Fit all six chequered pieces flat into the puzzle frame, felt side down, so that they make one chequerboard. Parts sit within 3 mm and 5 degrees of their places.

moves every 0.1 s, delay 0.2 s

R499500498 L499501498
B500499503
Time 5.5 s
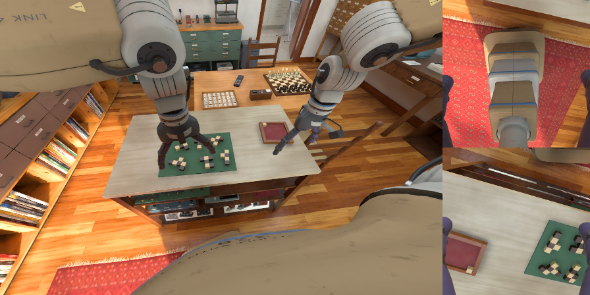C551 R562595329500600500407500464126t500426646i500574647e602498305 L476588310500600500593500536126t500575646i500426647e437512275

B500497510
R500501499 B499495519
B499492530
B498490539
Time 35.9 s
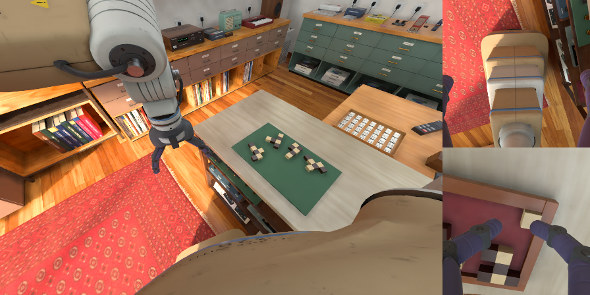C552 R662627290500600501567499574028t500478646i500522647e634534245 L473587306500600500593500536126t500575646i500426647e427509270

R453501541500486501500
R453501539501486501500
R451500538501486501500
R449499536500485500500
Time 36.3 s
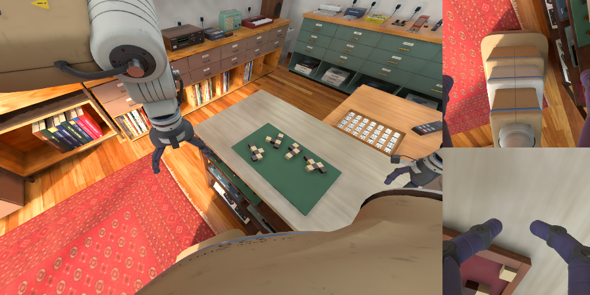C552 R645628309500600501550499586028t500478646i500522647e634535258 L473587306500600500593500536126t500575646i500426647e427509270

R448499534500485500500
R447500531500486501500
R446500529500486501500
R443500529499486501500
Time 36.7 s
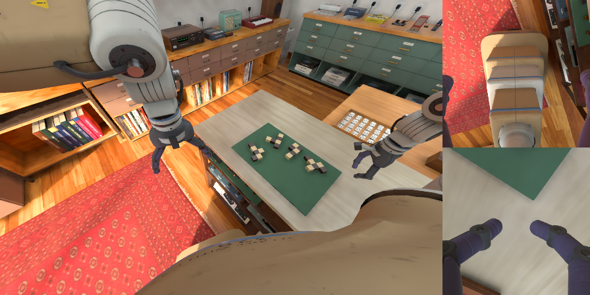C552 R625628324500600501531499595028t500478646i500522647e631537274 L473587306500600500593500536126t500575646i500426647e427509270

R443500526499486500500
R441500526500486500500
R440500523500486500500e467506549
R439500521500486500500e463505546
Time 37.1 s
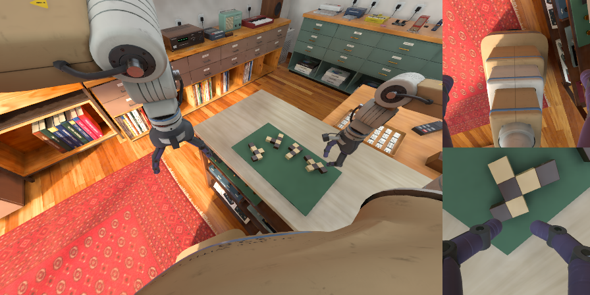C552 R602628337500600500511500599028t500478646i500522647e623541292 L473587306500600500593500536126t500575646i500426647e427509270

R437499520500485500500e458498545
R435500517500486501500e454491543
R435499516500486500500e448488540
R434500515500486500500e444494536
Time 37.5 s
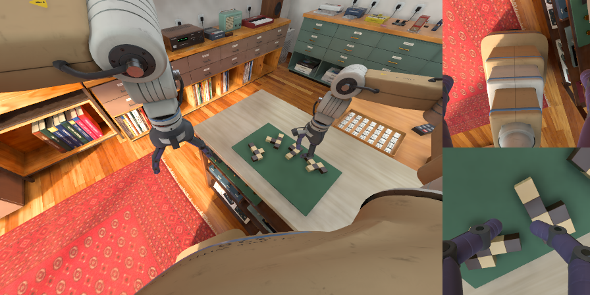C552 R577628346500600500490500600028t500478646i500522647e607539310 L473587306500600500593500536126t500575646i500426647e428509270

R436502512500486500500e445502528
R440505509500487500500e447506521
R451506505500490501500
R465507502500493501500
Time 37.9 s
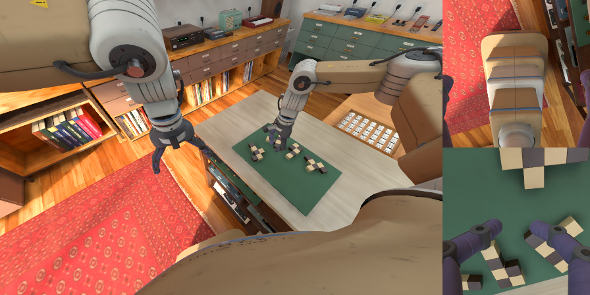C552 R551629353500600499471501596028t500478646i500522647e585537322 L473587305500600500593500536126t500575646i500426647e428509269

R480508499
R492507498501499500500
R499504497
hold
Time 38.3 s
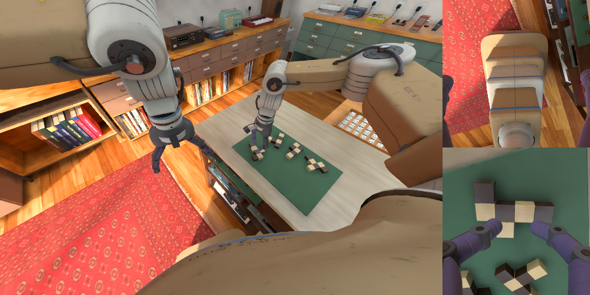C552 R539631355500600499463501593028t500478646i500522647e576538324 L473586305500600500593500536126t500575646i500426647e429508269

hold
Rt500499500i500501500
R499501495t500487500i500513500
R499503494t500475500i500525500
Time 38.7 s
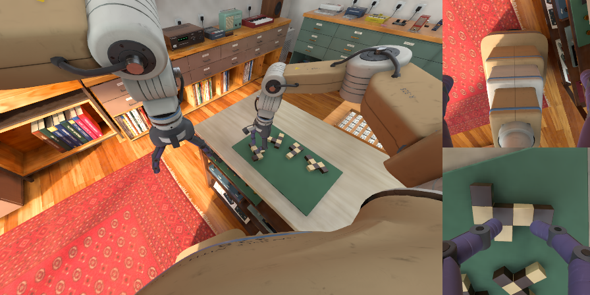C552 R539631355500600500462500593028t500477646i500522647e577538324 L473586305500600500593500536126t500575646i500426647e428509269

R500504494t500466500i500534500
R500503496499500500500t500474500i500528499
R499503496t500485500
R499504497
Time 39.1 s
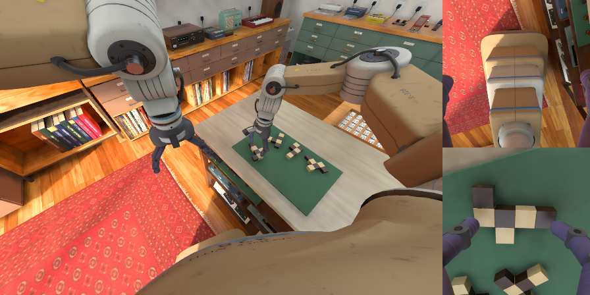C552 R539632354500600500462500593093t500444646i500553648e577539324 L473586305500600500593500536126t500575646i500426647e428509269

R499508497i500503500
R500513496
R500512496i500501500
R499508497
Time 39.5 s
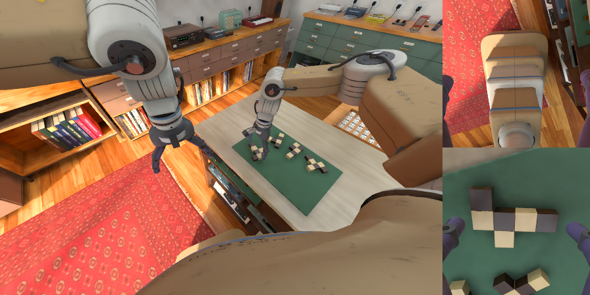C552 R539636354500600499462501593105t500439647i500561647e576541325 L473586305500600500593500536126t500575646i500426647e428509269

hold
R499501496
hold
hold
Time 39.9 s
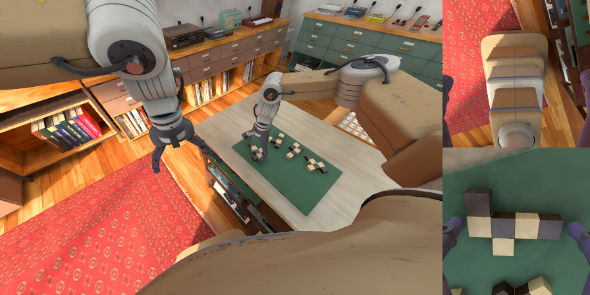C552 R539638354500600499462500593106t500439646i500561647e576542325 L473586305500600500593500536126t500575646i500426647e428509269

Rt500505500i500495500
hold
Ri500495500
Ri500495500
Rt500501500i500495500
Rt500502500i500495500
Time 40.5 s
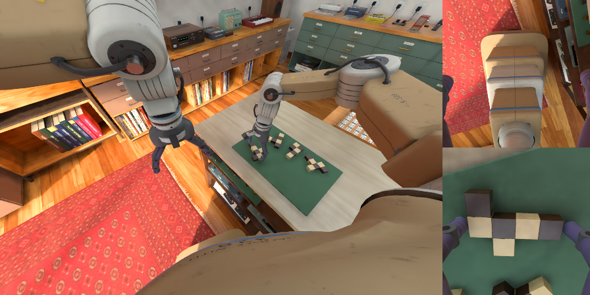C552 R539638354500600499462500593094t500444646i500554646e576542324 L473586305500600500593500536126t500575646i500426647e428509269

Rt500503499i500499500
Rt500505500i500491500
Rt500517500i500472498
Rt500529498i500454492
R500498497t500534497i500451490
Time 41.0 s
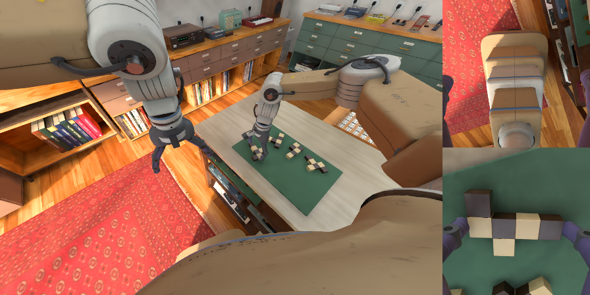C552 R539638354500600499462500593090t500445646i500552646e576542324 L473586305500600500593500536126t500575646i500426647e428509269

R500490497t500537495i500450488
R501482497t500537495
R507480495
R517482494500499500500
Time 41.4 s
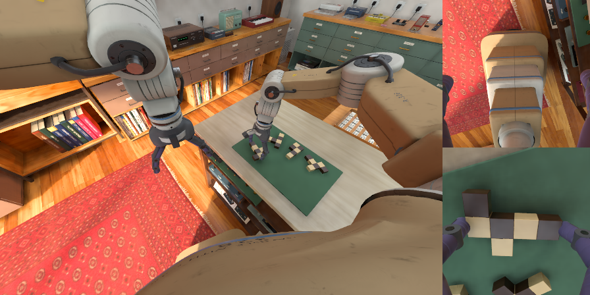C552 R540634354500600500462500593088t500446646i500550646e577540324 L473586305500600500593500536126t500575646i500426647e428509269

R533486493
R547490491499498500500e537493487
R557493488499498499500
R562495486500497499500
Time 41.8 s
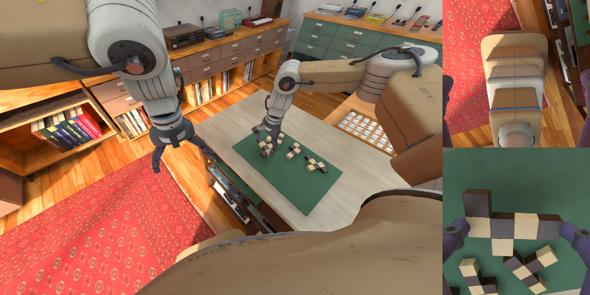C552 R552628353499600500461500592088t500446646i500550646e589536321 L473587305500600500593500536126t500575646i500426647e429509269

R563498482
R562499480499497500500
R558500478499497500500
R558500476
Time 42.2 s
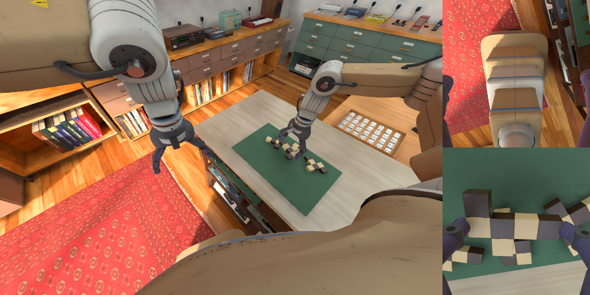C552 R578628348499600500457500590088t500446646i500550646e609536309 L473587305500600500593500536126t500575646i500426647e428509270

R554500474500498499500
R553500472499498499500
R550499469499497500500
R548499467
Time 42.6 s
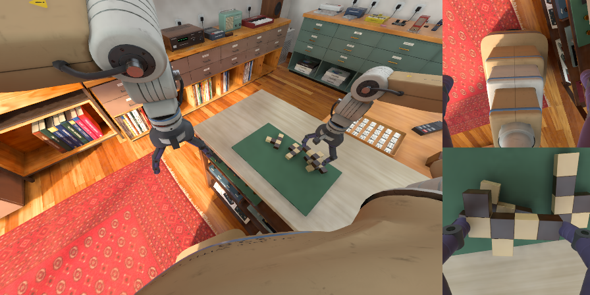C552 R602628339500600500454500589088t500446646i500550646e623538292 L473587306500600500593500536126t500575646i500426647e427509270

R546500465500498499500
R544500463500497499500
R542500461499497500500
R541500459499498500500e506496474
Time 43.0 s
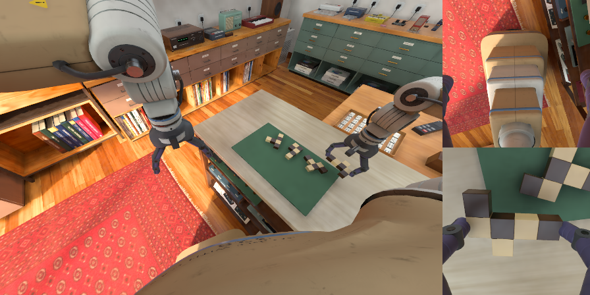C552 R622628326500600500450500587088t500446646i500550646e631541273 L473587306500600500593500536126t500575646i500426647e427509270

R540500456500498500500e505488476 Le524503501
R538500455500497499500e502481480
R537499452500497499500e501480481
R535499450e500487482
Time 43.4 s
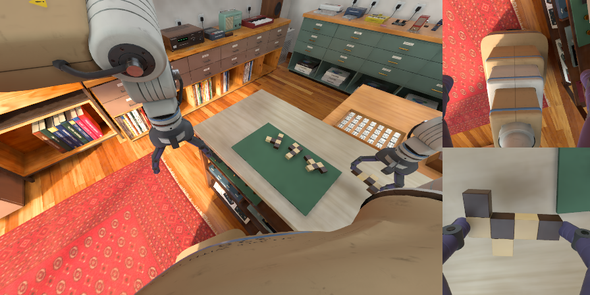C552 R640628309499600499447500585088t500446646i500550646e634537257 L473587306500600500593500536126t500575646i500426647e427509270

R533499448500498500500
R531500446500497500500
R529501444500497500500
R527501441500498500500
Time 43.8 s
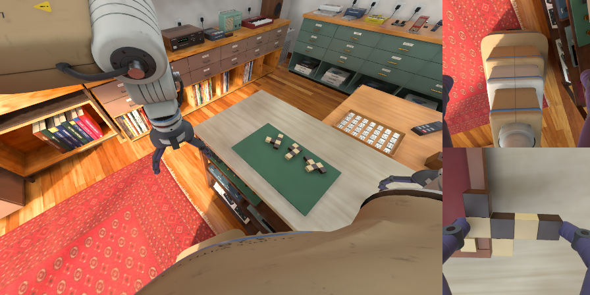C552 R655628289500600499444500583088t500446646i500550646e633531242 L473588306500600500593500536126t500575646i500426647e427510270

R523502443500498500500
R519503449500498499500e499507495
R513505461e502510504
R507506474500499500500
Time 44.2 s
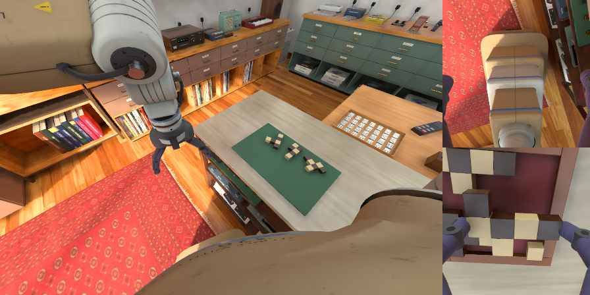C552 R666629266500600500441500581088t500446646i500550646e630528231 L473588306500600500593500536126t500575646i500426647e427510271

R502506486
R499505495
R498503498
hold
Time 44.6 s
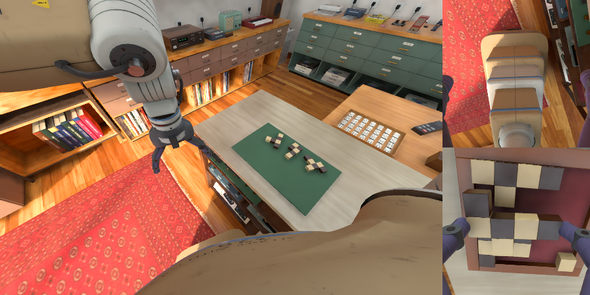C552 R668631260500600500441500580088t500446646i500550646e629529229 L473587306500600500593500536126t500575646i500426647e427509271

R497501498
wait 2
R496502498499501500500
R496503498499501499500
R496504498
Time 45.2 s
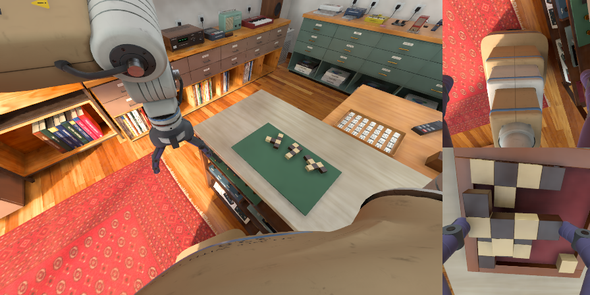C552 R668631260500600499441500581088t500446646i500550646e629529229 L473587306500600500593500536126t500575646i500426647e427509270

R497505498
R497505498
R498505498
R498505498500502500500
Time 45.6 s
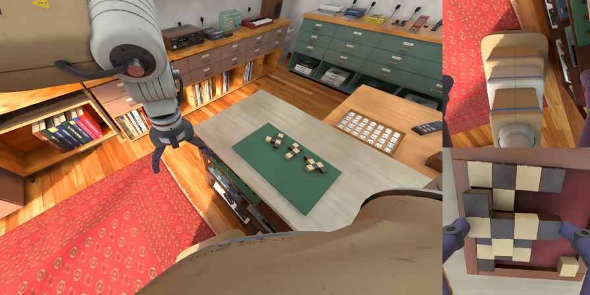C552 R668633260501600499441502581088t500446646i500550646e629530229 L473587306500600500593500536126t500575646i500426647e427509270

R498505498
R498505498
R498505498
R498505498
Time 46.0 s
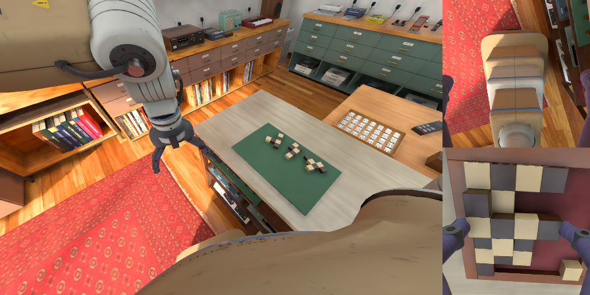C552 R668635260501600498443502582088t500446646i500550646e630532229 L473587306500600500593500536126t500575646i500426647e427509270

R498504498
hold
hold
hold
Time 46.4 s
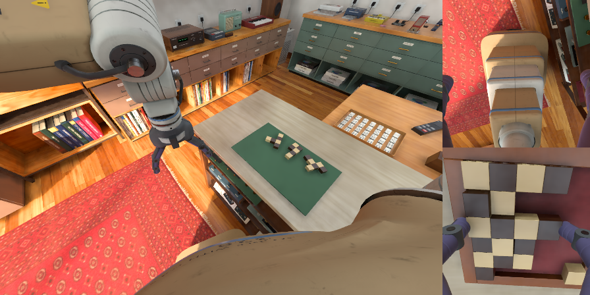C552 R668636260501600499443502582088t500446646i500550646e630532230 L473587306500600500593500536126t500575646i500426647e427509270

Rt500519500i500474498
Rt500501500i500500501
Rt500498500i500502500
Rt500496500i500503500
Rt500493500i500506500
Rt500496500i500506500
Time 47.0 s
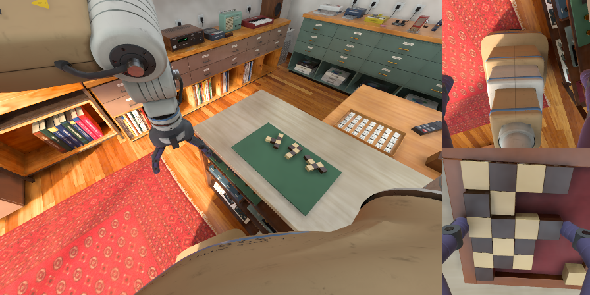C552 R668636260501600499443502582093t500443646i500553647e630532230 L473587306500600500593500536126t500575646i500426647e427509270

Rt500499500i500504500
Rt500502500i500501500
R497496498t500502500
R497488498
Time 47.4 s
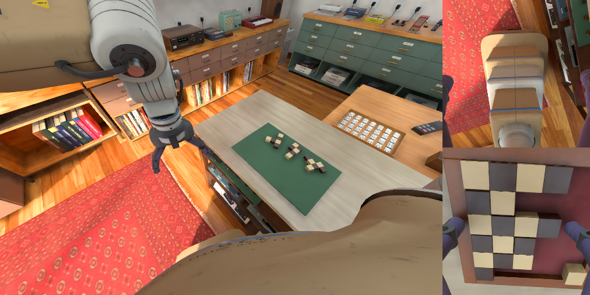C552 R668636260501600498443502582102t500440646i500558647e630532230 L473587306500600500593500536126t500575646i500426647e427509270

R496484501500499501500t500501500
R494485507501497501500
R489489518501493500500
R484492530500488500500
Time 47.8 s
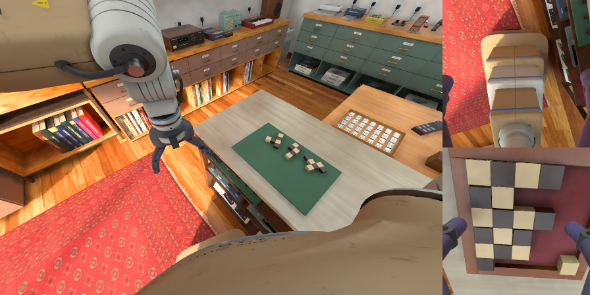C552 R668631262501600499441501581101t500441646i500558647e630529230 L473587306500600500593500536126t500575646i500426647e427509271

R478494540500483501500
R473497545500481501500
R470499546500480500500e510509543
R468500545500479500500
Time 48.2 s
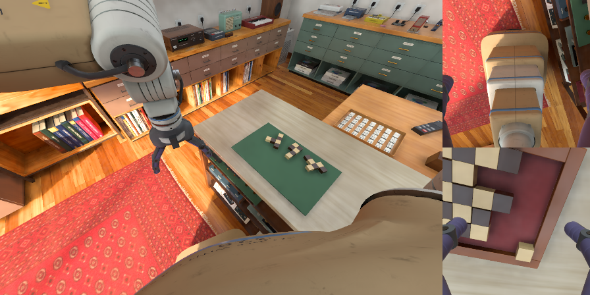C552 R660628278501600499425501566100t500441646i500558647e631526237 L473587306500600500593500536126t500575646i500426647e427509270

R464500545501478501500
R462500544501479501500
R459500543500479501500
R458500541500479501500
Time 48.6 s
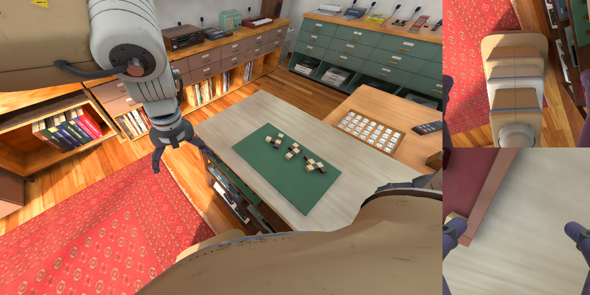C552 R646628297501600500409501540100t500441646i500558647e633528248 L473587306500600500593500536126t500575646i500426647e427509270

R455500539500479501500
R453500537500479500500
R450500537500479500500
R448501535500479501500
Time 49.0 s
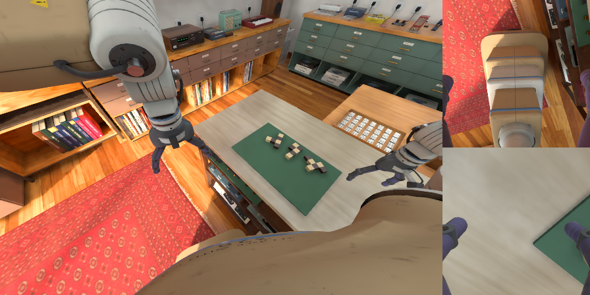C552 R629628314501600499401501511100t500441646i500558647e633531264 L473587306500600500593500536126t500575646i500426647e427509270

R448503532500480501500
R450504528500482501500
R459506521501486500500
R470507514501490500500
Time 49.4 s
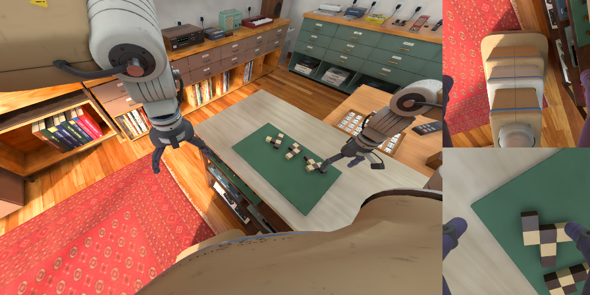C552 R608629328500600499402500482100t500441646i500558647e629538282 L473587306500600500593500536126t500575646i500426647e428509270

R482507506500494500500
R492506501
R497504498
hold
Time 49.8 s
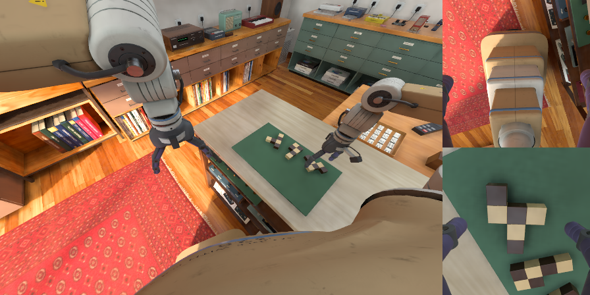C552 R600632333500600499404500472100t500441646i500558647e625541289 L473587306500600500593500536126t500575646i500426647e428509270

hold
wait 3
R499499496
hold
hold
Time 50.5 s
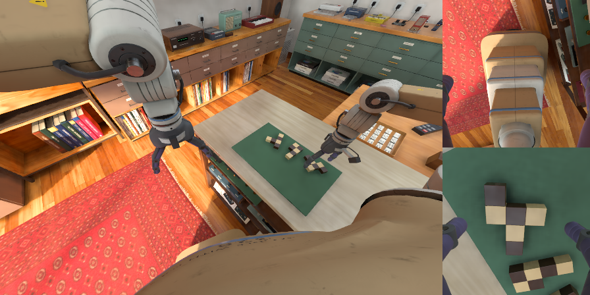C552 R600632333500600500404500472100t500441646i500558647e625541289 L473587306500600500593500536126t500575646i500426647e428509270

hold
R498504497t500505500i500490500
R498508497
R498512498i500496500
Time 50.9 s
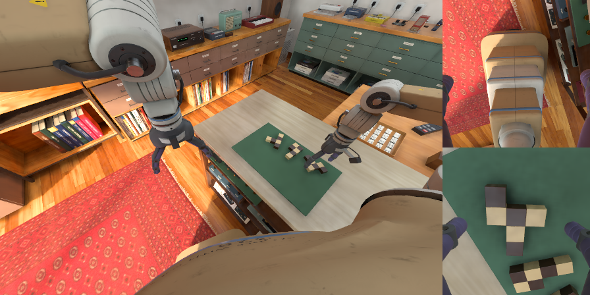C552 R600632333500600500404500473098t500442646i500557647e625541289 L473587306500600500593500536126t500575646i500426647e428509270

R498514498t500502500i500497500
R498511498501500500500
R498508497t500503500
Rt500502500i500500499
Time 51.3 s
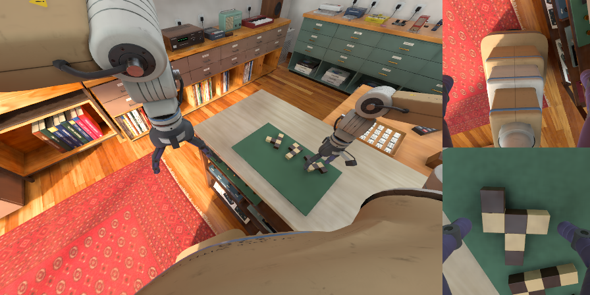C552 R600638333500600500404500472086t500447646i500550647e624543290 L473587306500600500593500536126t500575646i500426647e428509270

Rt500507501i500488500
Rt500502500i500499500
Rt500501500i500502500
Rt500502500i500495500
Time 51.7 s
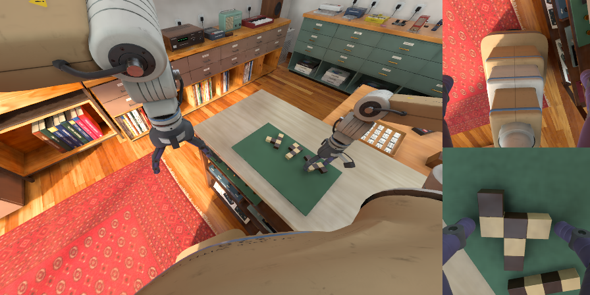C552 R600639332500600500404500472075t500452646i500543647e624543290 L473587306500600500593500536126t500575646i500426647e428509270

Rt500503500i500495500
Rt500504500
Rt500504500i500495500
Ri500495500
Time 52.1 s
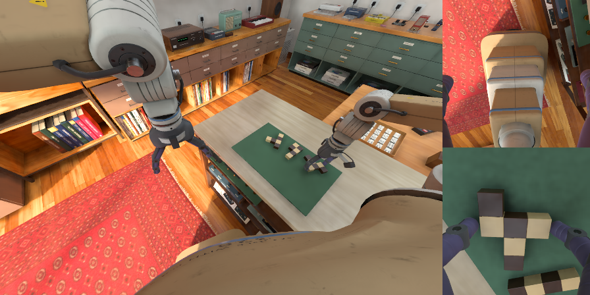C552 R600638333500600500404500472070t500454646i500542647e624543290 L473587306500600500593500536126t500575646i500426647e428509270

Rt500504500i500500499
Rt500511499i500484498
Rt500523496i500467491
R499498498t500532492i500453483
R499490497i500455484
R499482497500501500500t500534492i500453483
R503479495500505500500
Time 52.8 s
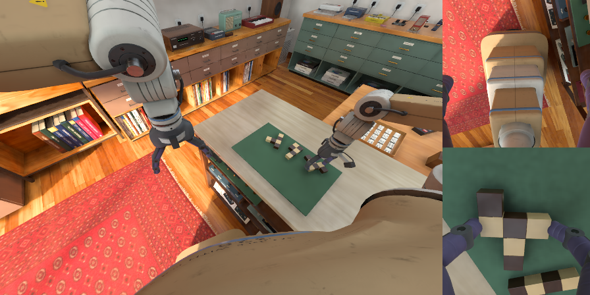C552 R601637333500600500404500472064t500458646i500539646e625542289 L473587306500600500593500536126t500575646i500426647e428509270

R509482493499510500500
R520486489499518500500
R529489485500527500500
R535492480500534500500
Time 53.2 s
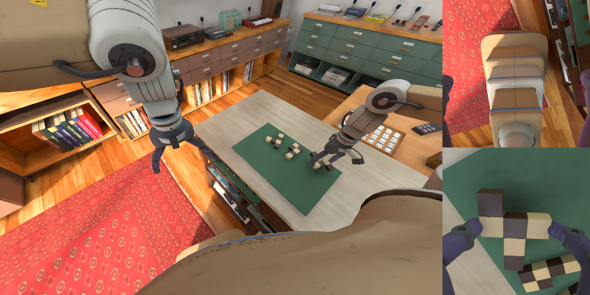C552 R605630331500600500401500486064t500458646i500539646e627539285 L473587306500600500593500536126t500575646i500426647e428509270

R536495477500537500500e508496482
R536497476500538500500e506499483
R534499475500537500500
R533500473500538500500
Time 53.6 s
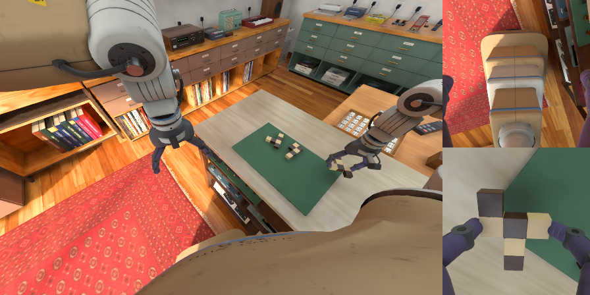C552 R620627323500600500407500536064t500458646i500539646e632535273 L473587306500600500593500536126t500575646i500426647e427509270

R532500471499539499500
R529499470499538499500
R527499470500538500500
R525500467500539500500e501501488
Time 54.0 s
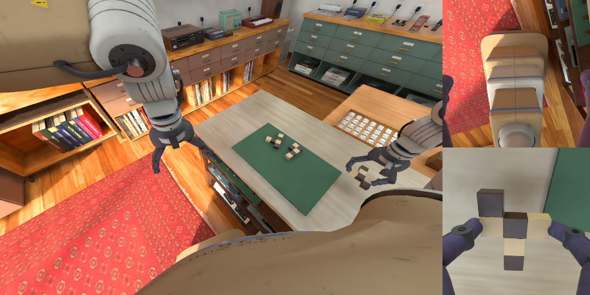C552 R634628312500600500440500580064t500458646i500539646e634532261 L473587306500600500593500536126t500575646i500426647e427509270

R522500467500538500500e501504488
R520500466500538500500e501505488
R519499464500538500500
R517500462500539500500
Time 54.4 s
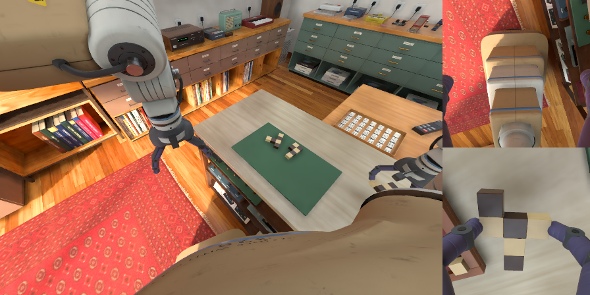C552 R644628300500600500491500600064t500458646i500539646e634531249 L473587306500600500593500536126t500575646i500426647e427509270

R515500460499539500500
R513500460500538500500
R511501460500537500500
R508502461500535500500
